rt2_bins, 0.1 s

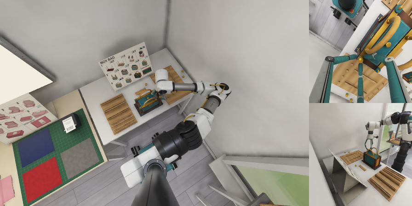R 382 -287 145, 0 1 -100, 100 9 0, 26, tips 0 -20 200, 17 10 199, -17 10 200. Base. Camera 31 -38 1117, 31 -18 -93, -50 -87 0

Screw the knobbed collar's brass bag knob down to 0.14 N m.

0 128 128 128 128 128 128 228 128 130 128 126 127 128 130 127 128 128 128 128
